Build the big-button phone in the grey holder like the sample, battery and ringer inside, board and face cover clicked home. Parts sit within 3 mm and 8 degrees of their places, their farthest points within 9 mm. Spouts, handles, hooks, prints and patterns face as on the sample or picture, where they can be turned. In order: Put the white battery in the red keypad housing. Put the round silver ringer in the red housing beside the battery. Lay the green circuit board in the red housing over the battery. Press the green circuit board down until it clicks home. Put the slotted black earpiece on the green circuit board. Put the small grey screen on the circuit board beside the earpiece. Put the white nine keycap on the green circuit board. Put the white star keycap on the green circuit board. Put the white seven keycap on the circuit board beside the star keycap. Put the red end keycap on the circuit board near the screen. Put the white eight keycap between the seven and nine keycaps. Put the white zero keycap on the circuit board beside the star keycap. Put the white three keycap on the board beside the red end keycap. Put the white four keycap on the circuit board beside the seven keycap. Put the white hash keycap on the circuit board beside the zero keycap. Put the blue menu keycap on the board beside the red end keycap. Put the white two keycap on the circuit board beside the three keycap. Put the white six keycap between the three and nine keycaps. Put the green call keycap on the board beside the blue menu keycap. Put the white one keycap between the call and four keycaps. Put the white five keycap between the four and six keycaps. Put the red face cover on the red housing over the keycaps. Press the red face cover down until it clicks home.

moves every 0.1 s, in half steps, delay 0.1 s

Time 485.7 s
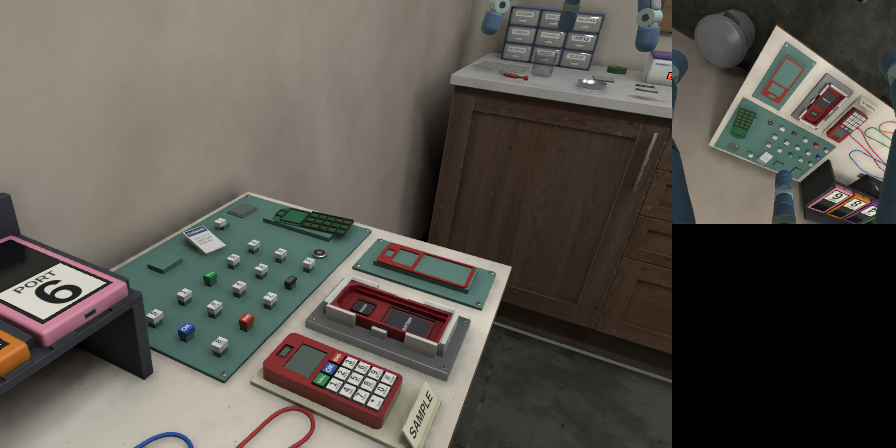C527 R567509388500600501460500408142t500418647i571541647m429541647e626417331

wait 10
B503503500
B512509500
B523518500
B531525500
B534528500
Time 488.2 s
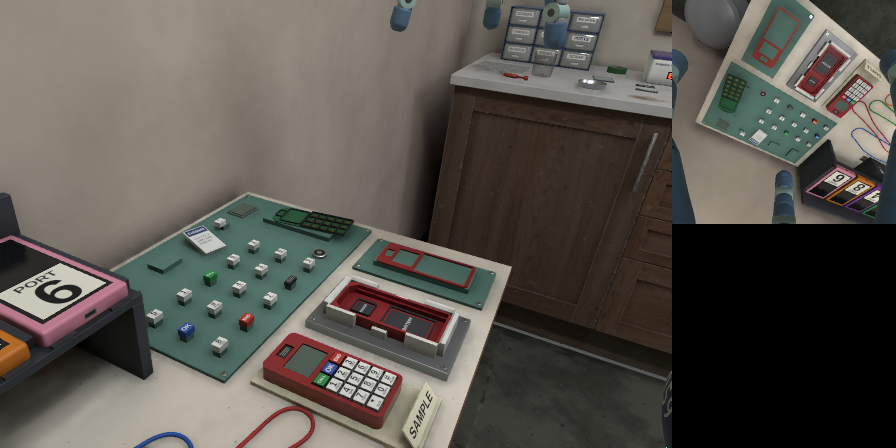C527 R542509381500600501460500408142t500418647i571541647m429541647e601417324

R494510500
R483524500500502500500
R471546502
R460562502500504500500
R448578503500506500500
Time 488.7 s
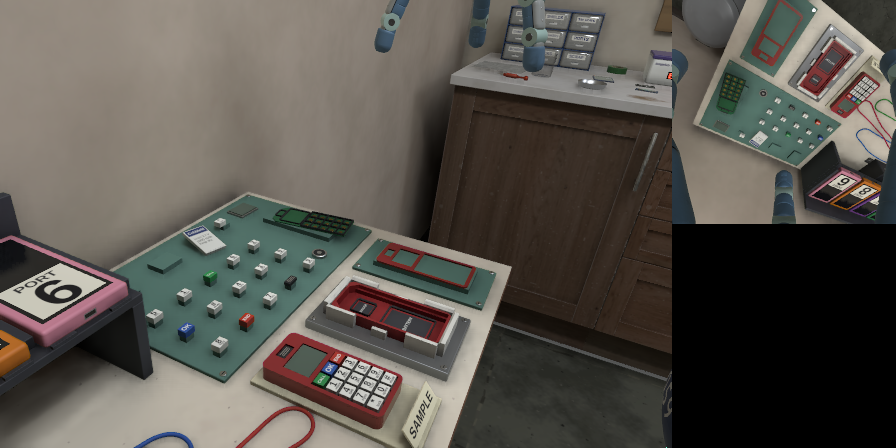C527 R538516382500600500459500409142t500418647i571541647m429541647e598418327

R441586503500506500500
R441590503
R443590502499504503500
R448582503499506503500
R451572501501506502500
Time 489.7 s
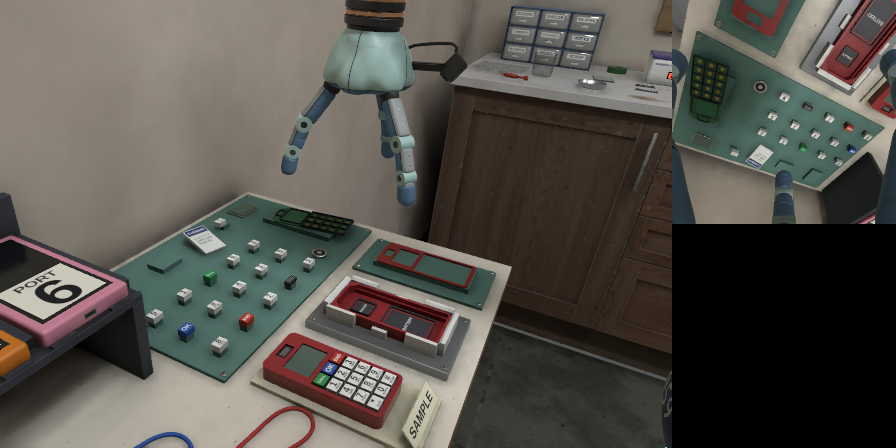C527 R516550383500600500453500412142t500418647i571541647m429541647e570430345

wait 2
R490504502t500512500i490494500m510494500
R476512505501498502500
R453524511503492503500t500511500i491495500m509495500
R434532517505484507500t500507499i491495499m509495499
R417540518505480509500t500506500i491495500m509495500
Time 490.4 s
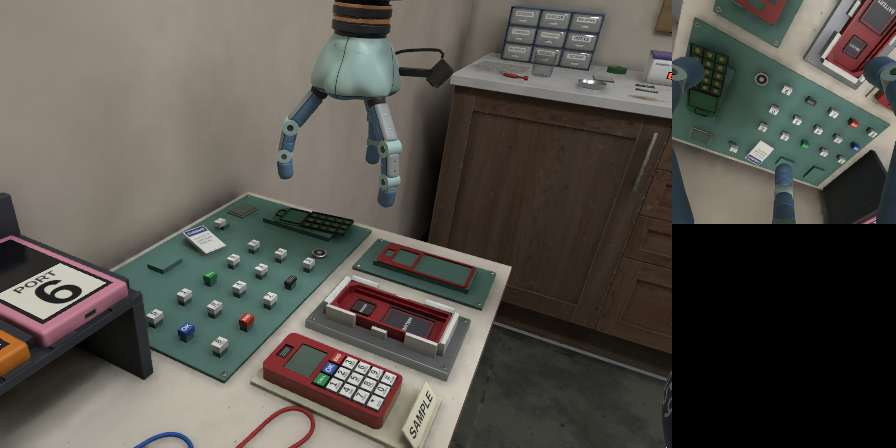C527 R511552384499600501455500411124t500430647i561535647m439535647e566433347

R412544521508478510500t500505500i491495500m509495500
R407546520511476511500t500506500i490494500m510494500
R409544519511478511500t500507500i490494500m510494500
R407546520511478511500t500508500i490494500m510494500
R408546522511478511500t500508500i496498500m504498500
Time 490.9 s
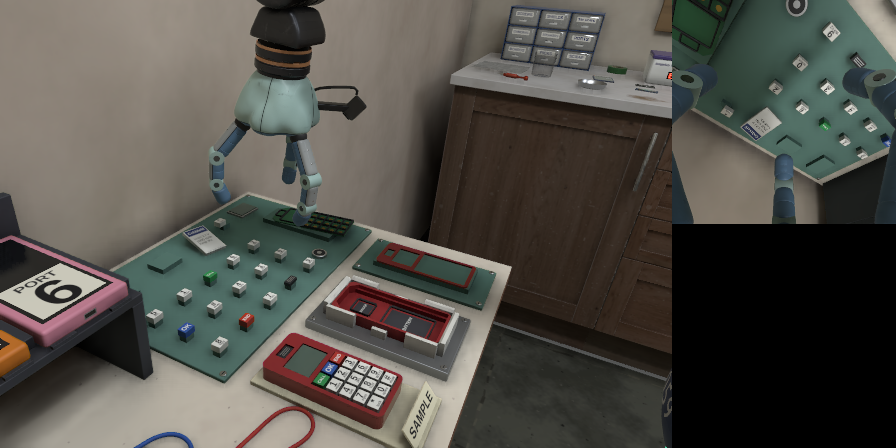C527 R487563389490599507474504404097t500440647i547527647m453527647e551446352

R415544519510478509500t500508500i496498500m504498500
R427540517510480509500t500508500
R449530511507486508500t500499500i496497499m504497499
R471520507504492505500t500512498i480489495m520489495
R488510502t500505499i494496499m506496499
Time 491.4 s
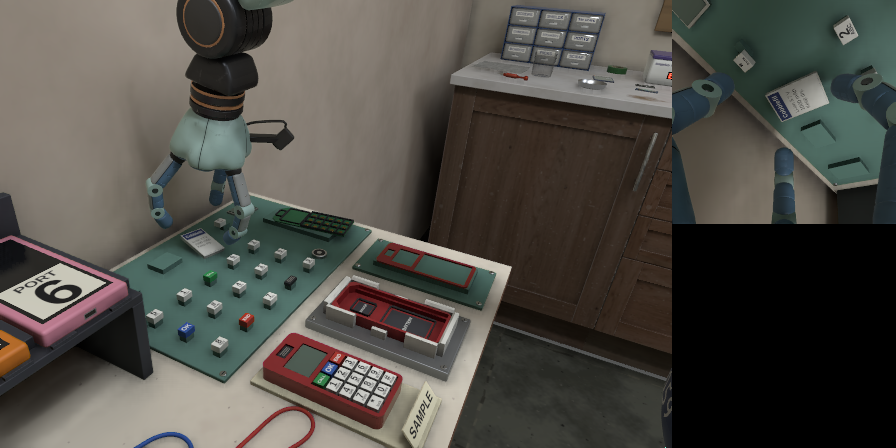C527 R466574394482598512491511401079t500450647i540523647m460523647e540461355

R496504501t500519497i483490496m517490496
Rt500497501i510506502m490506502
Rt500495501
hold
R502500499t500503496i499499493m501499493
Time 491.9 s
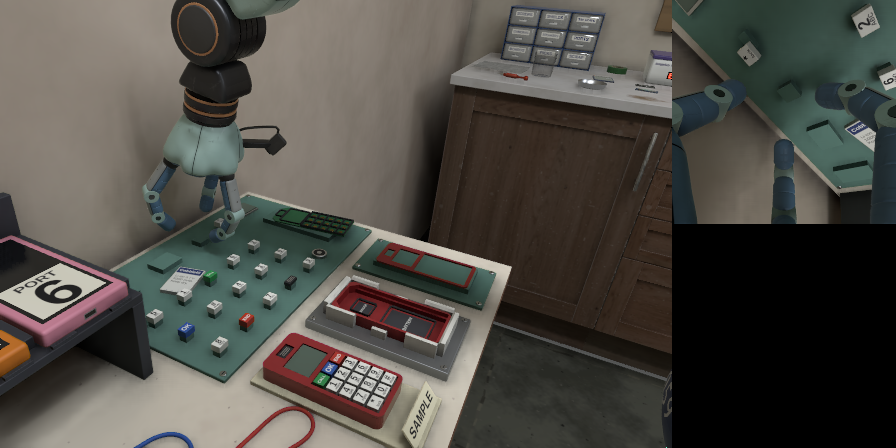C527 R464576394481597512492511401065t500457646i534519646m466519646e539463356

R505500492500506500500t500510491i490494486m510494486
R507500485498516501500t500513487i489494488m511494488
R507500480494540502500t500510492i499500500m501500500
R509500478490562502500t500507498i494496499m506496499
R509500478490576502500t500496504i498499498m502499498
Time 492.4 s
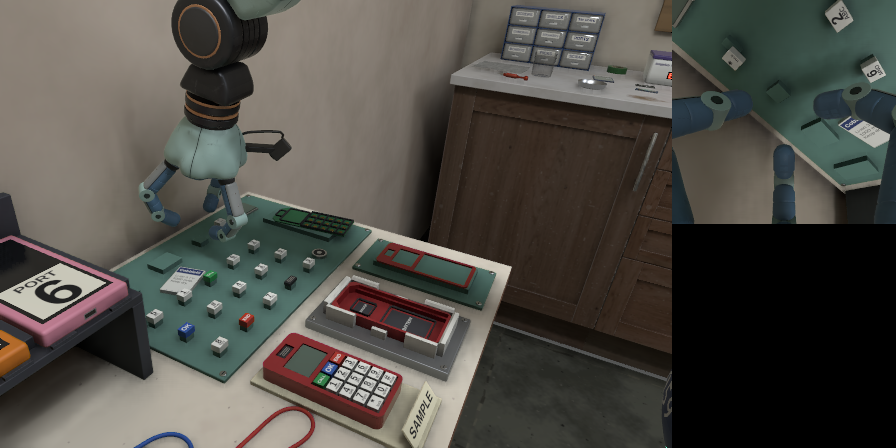C527 R466576392482597513478509403049t500468635i528516635m472516635e539461354

R509500479492578501500t500497499i498499496m502499496
R507500480493576503500t500500496i500500497m500500497
R507500478493576503500t500504495
R506500476493578505500t500503498
R502500478495578504500
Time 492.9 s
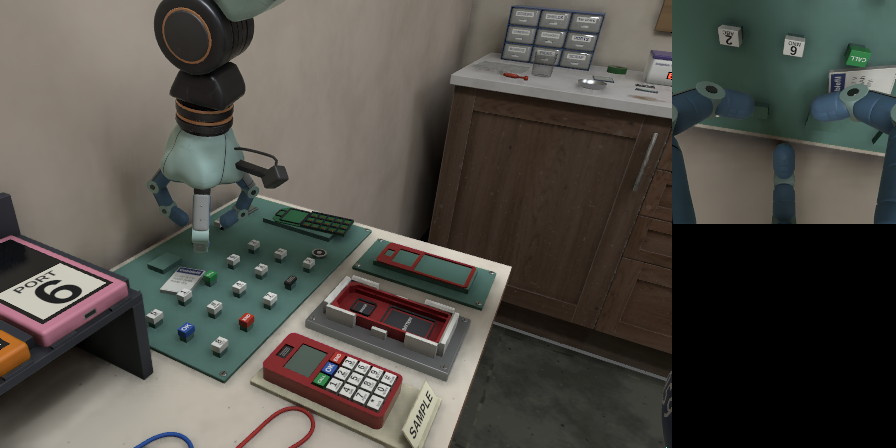C527 R468576386490598515419501441044t500469633i526515632m474515633e538461350

R500500477497578503500
R498502477498578505500
R495500476500578504500
R494500479500578504500
R490502478502578506500
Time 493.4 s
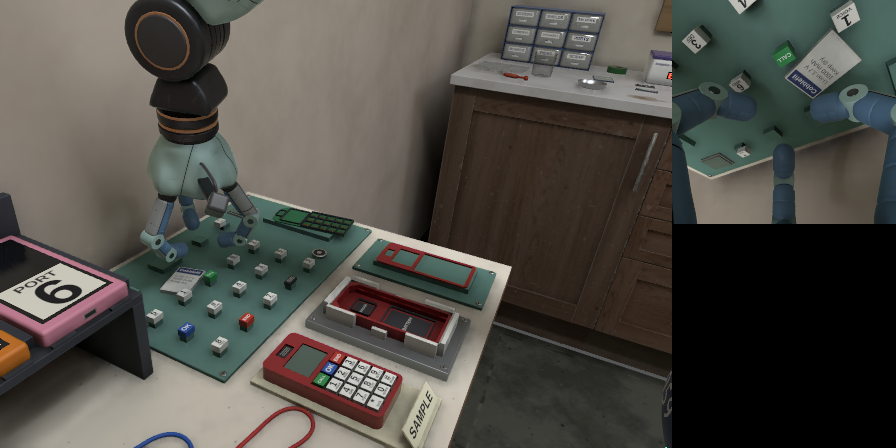C527 R468576380497598517401495510043t500470633i525515632m475515632e536462347

R490506478502576506500
R490514480502564506500
R492520484504548505500
R494524489503526501500
R497524493500510500500
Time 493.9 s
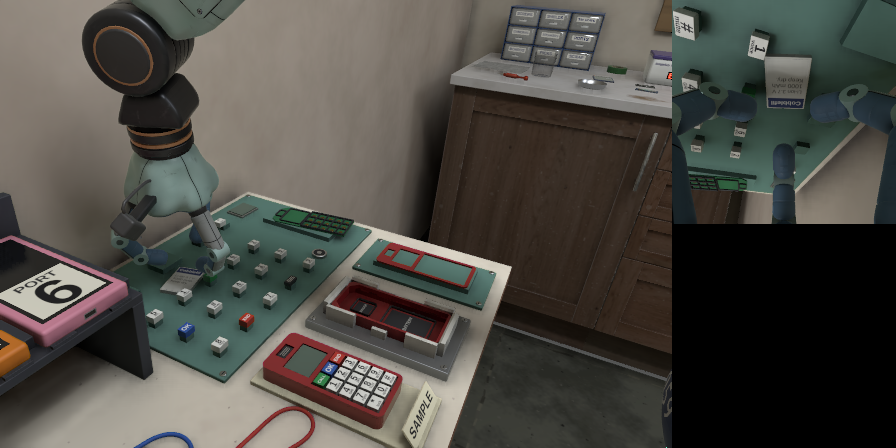C527 R466579374504598519425490565043t500470633i525515632m475515632e532467344

R499518498
R500506500
hold
hold
R500506500
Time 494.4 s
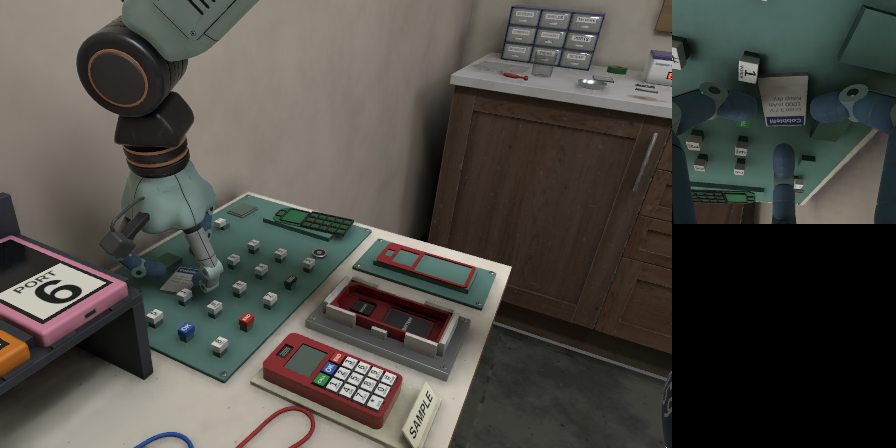C527 R466582373504598519428490569043t500470633i525515632m475515632e530469343

R500510500
R500510500
R500508500t500502500i496498501m504498501
hold
R501502502t500506500i496498500m504498500
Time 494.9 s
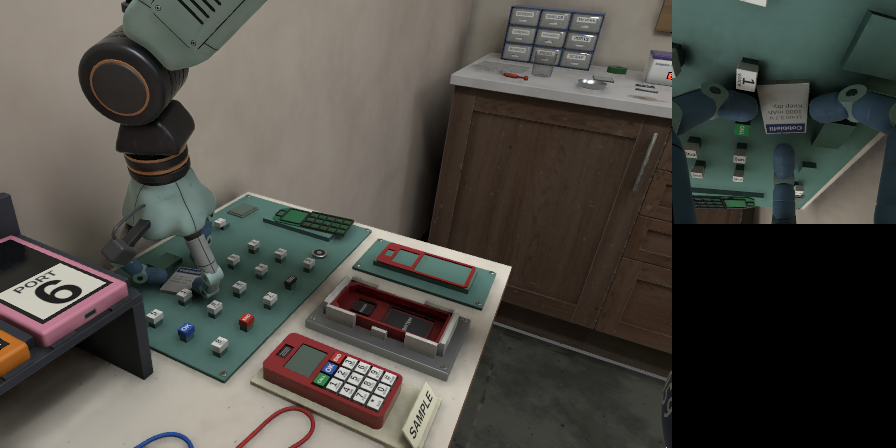C527 R466584373504598519428490569040t500471633i524514633m476514633e530470344

Rt500503499i498499499m502499499
Rt500504498i497498497m503498497
Ri497496497m502499498
Rm502499499
Ri497496498
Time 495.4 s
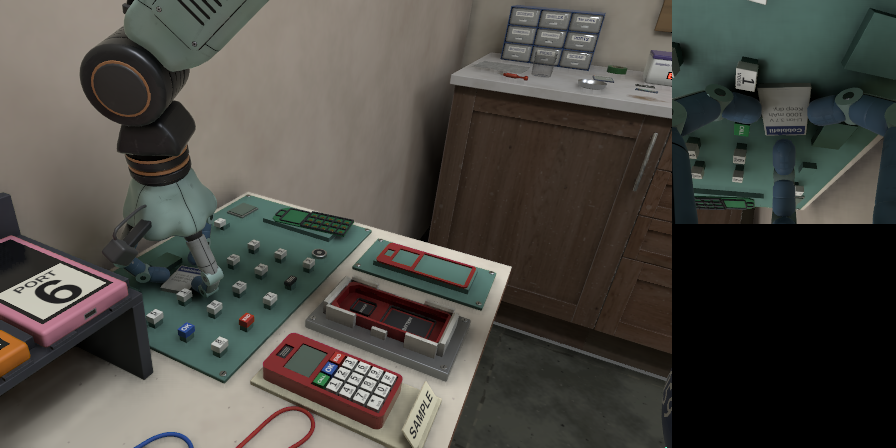C527 R466584374504598519428490569034t500473633i522515632m481511631e530470344

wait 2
R500496500
R500490500
R500484500
R500480500
R500480500
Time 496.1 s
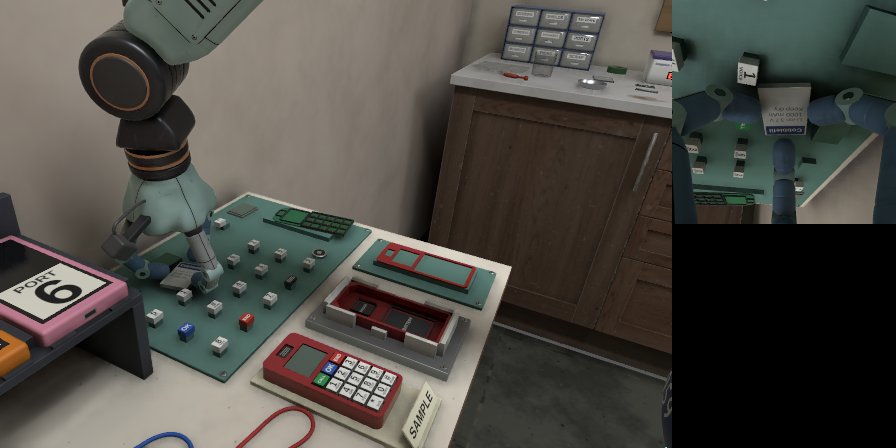C527 R466582374504598519428490568034t500473632i522515632m481511631e530469344

R500482500
hold
R500498500
hold
hold
R506492498500498500500
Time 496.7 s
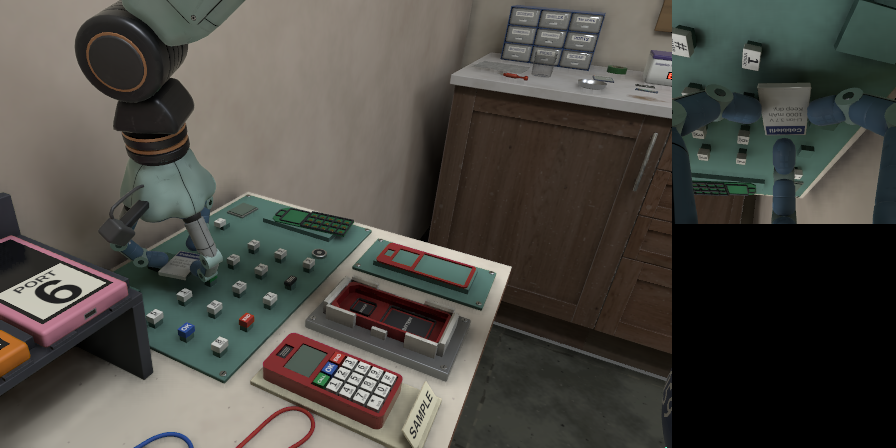C527 R466579374504598519428490569034t500473632i522515632m481511631e531467343

R515484494499494498500
R541480489495478493500
R566484482490462491500
R585490476488452490500
R593496475485446489500
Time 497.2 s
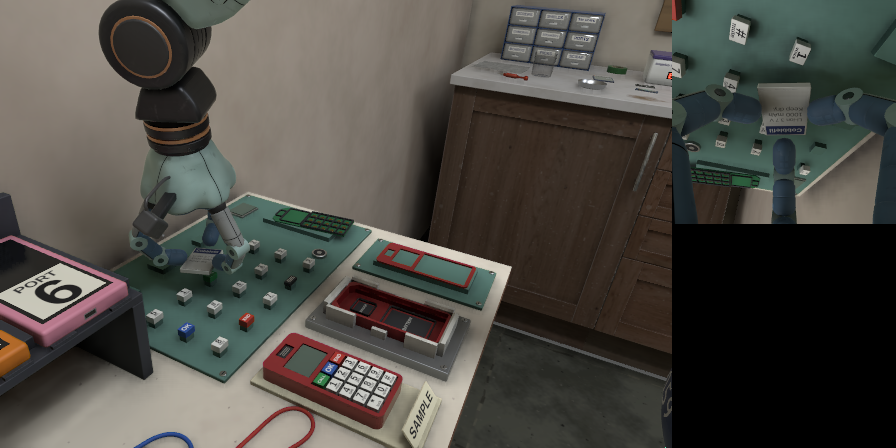C527 R474576371505599516418495556034t500473632i522515632m481511631e536459343

R597500474484442487500
R599500473482442487500
R600500475481442490500
R600498475482442492500
R599498473483442494500
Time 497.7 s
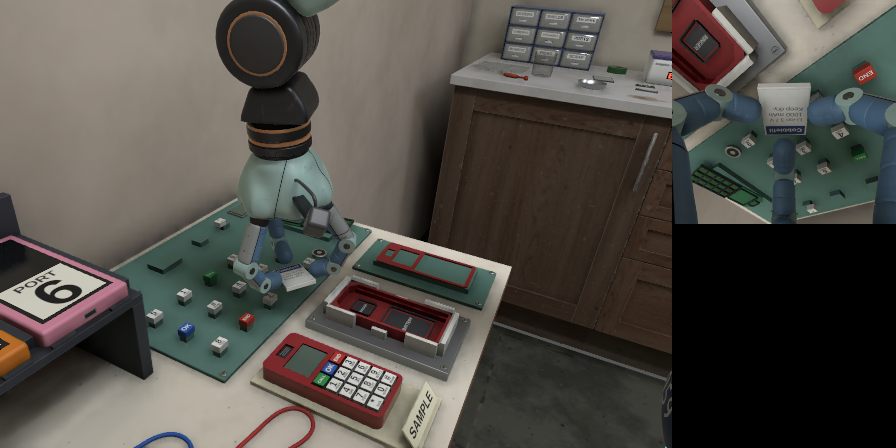C527 R501575364509599506401508506034t500473632i522515632m481511631e547446343

R597500474483442494500
R588508478483446496500
R574514481483454496500
R548518486488466496500
R523518493493480498500
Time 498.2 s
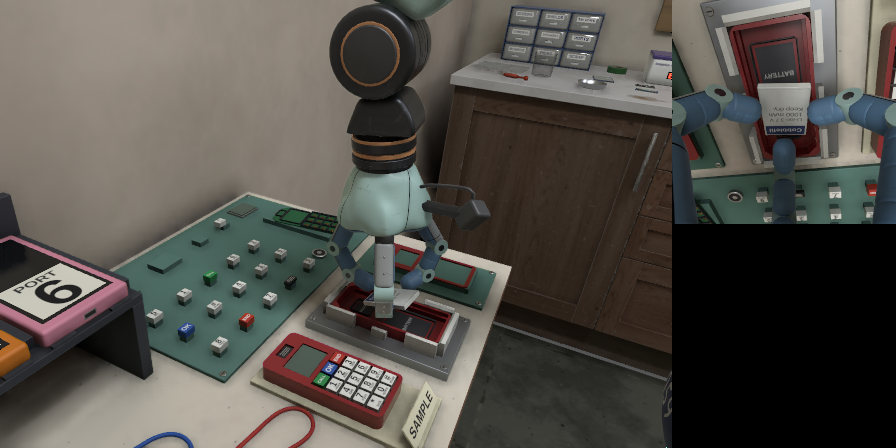C527 R525577357512599496411509456034t500473632i522515632m481511631e556439344

R508512499
hold
R500500500
R500500500500498500500t500504499i498495499
hold
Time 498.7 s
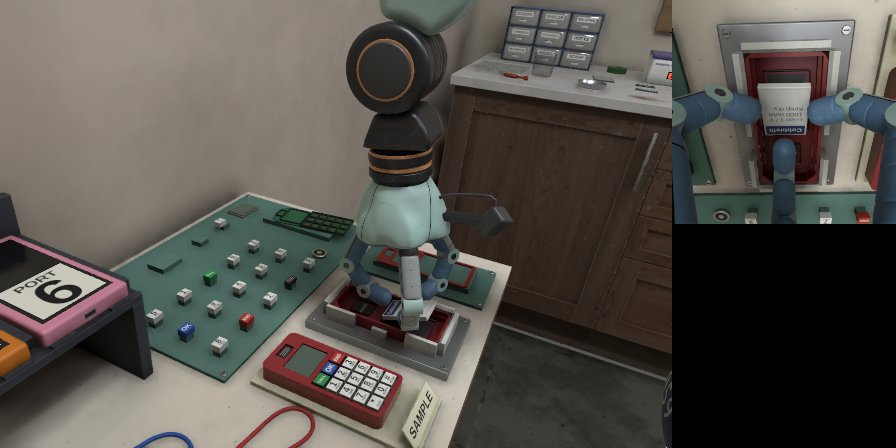C527 R529579356513599494415508448034t500473632i522515632m481511631e555440345

hold
R497504499
R496506500
R497504499
hold
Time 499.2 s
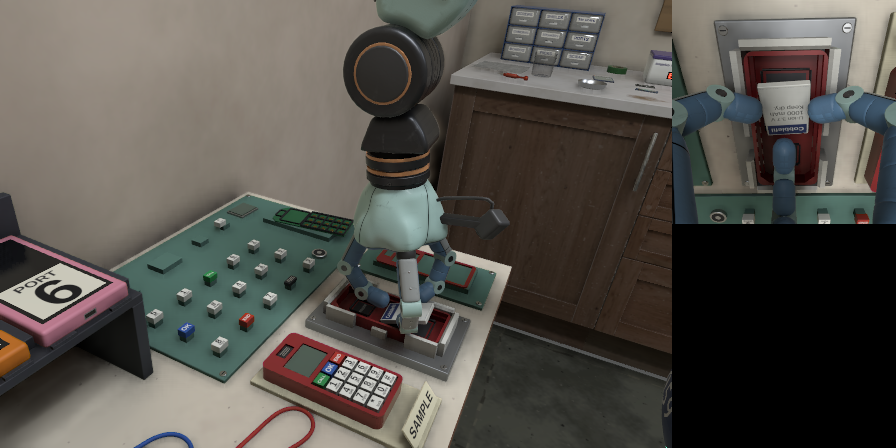C527 R528580356513599494416508447034t500474633i523514633m481511631e554440345

hold
hold
R500500500501504497500
R500502500501508497500
R500502500502506499500
hold
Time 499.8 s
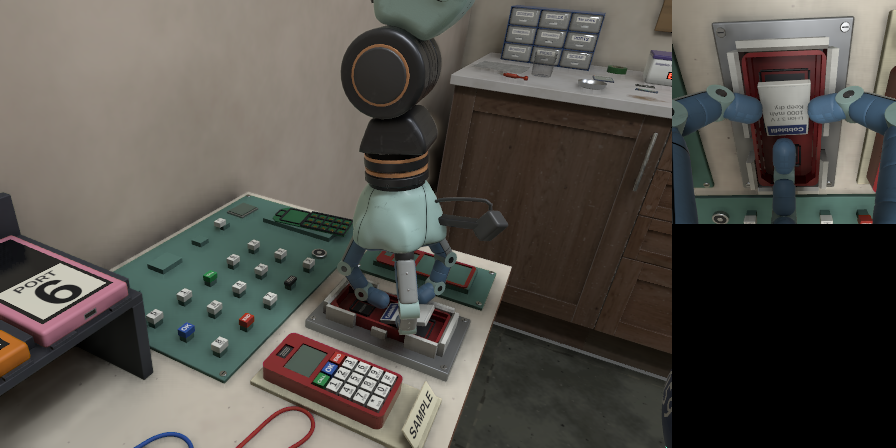C527 R528580356514599494414509449034t500474633i523514633m481511631e554441345

hold
R501498502500502500500
R501498502501502502500
Ri496496497
hold
